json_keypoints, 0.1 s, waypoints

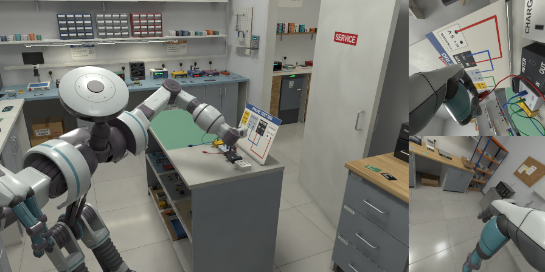R 387 -557 1402, 0 0 -100, 100 0 0, 119, tips 21 -14 152, 30 130 154, 6 130 155. L 355 924 1091, -67 71 -18, -72 -69 -5, 0, tips 23 -47 134, 28 -64 136, 9 -56 79. Base. Camera 937 -882 1825, -37 85 -38, 92 40 0
{"right": {"points": [386.4, -557.7, 1522.0, 317.2, -557.4, 1401.9, 456.2, -557.2, 1402.2], "thumb": [21.3, -13.6, 151.9], "index": [29.9, 129.6, 153.6], "middle": [5.7, 130.3, 154.5]}, "left": {"points": [436.0, 838.0, 1112.8, 347.8, 916.9, 1090.2, 362.2, 930.7, 1091.1], "thumb": [23.3, -46.6, 133.6], "index": [27.8, -64.0, 135.6], "middle": [9.1, -55.7, 78.5]}, "base": [0.0, 0.0, 0.000]}

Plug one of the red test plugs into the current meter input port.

{"right": {"points": [386.6, -556.8, 1522.3, 317.0, -556.9, 1402.3, 456.0, -556.8, 1402.3]}, "left": {"points": [435.1, 837.3, 1113.0, 347.1, 916.4, 1090.3, 362.4, 930.9, 1091.3], "thumb": [25.1, -52.7, 130.5], "index": [28.9, -58.0, 131.6]}, "base": [0.0, -0.2, 0.000]}
